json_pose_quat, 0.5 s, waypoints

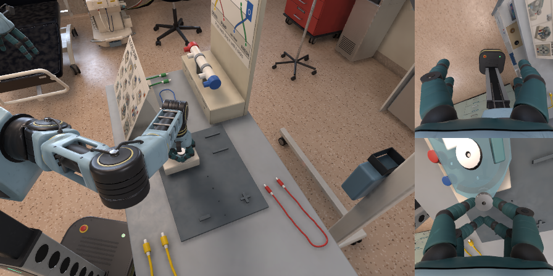R 254 -499 122, 0 1 -100, 24 -97 -1, 22, tips 18 -19 131, 19 19 131, -19 6 127, -19 -6 127. L 446 138 356, 0 0 -100, 0 -100 0, 112, tips 19 66 131, 19 -66 131, -19 -66 131, -19 66 131. Base. Camera -233 -677 848, 62 10 -78, 16 -99 0
{"right": {"position": [0.254, -0.499, 0.122], "rotation": [0.004, -0.993, -0.122, 0.001], "gripper": 0.022, "thumb": [0.018, -0.019, 0.131], "index": [0.019, 0.019, 0.131], "middle": [-0.019, 0.006, 0.127], "ring": [-0.019, -0.006, 0.127]}, "left": {"position": [0.446, 0.138, 0.356], "rotation": [0.001, -1.000, 0.000, 0.001], "gripper": 0.112, "thumb": [0.019, 0.066, 0.131], "index": [0.019, -0.066, 0.131], "middle": [-0.019, -0.066, 0.131], "ring": [-0.019, 0.066, 0.131]}, "base": [0.000, 0.000, 0.000]}

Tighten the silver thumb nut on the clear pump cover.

{"right": {"position": [0.265, -0.478, 0.122], "rotation": [0.002, -0.842, 0.540, 0.004], "gripper": 0.007, "thumb": [0.018, -0.003, 0.126], "index": [0.019, -0.002, 0.122], "middle": [-0.019, 0.000, 0.124], "ring": [-0.019, 0.000, 0.124]}, "left": {"rotation": [0.000, -1.000, 0.000, 0.000]}}
